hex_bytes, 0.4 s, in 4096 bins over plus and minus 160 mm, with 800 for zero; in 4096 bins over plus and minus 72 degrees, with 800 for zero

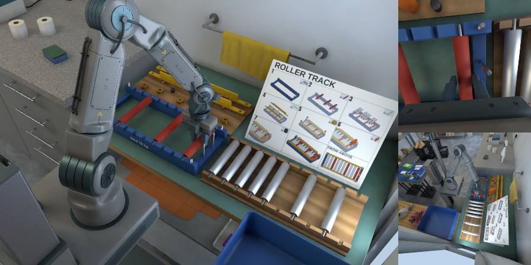R 12 856 826, 0 100 1, 83 0 -56, 33. Base. Camera 912, 1 70 71, 100 -1 0

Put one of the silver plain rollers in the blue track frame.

81598C6A08008017F0ABF800800800
